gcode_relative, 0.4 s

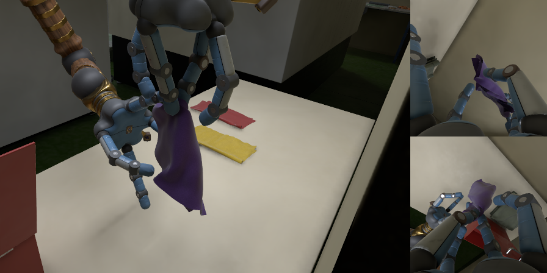R 761 87 409, 0 -1 -100, -14 -99 1, 0, tips 0 -10 181, 58 0 179, 1 7 183, -58 0 179. L 702 130 245, 94 -28 -21, 28 96 0, 36, tips 0 28 179, 146 0 157, 0 -28 178, -146 0 158. Base. Camera 1001 -267 598, -40 77 -50, 85 51 9

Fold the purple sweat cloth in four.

T2 G91 G1 X20.5 Y-0.9 Z-1.4 A-1.8 B-5.9 C0.1 S36.0
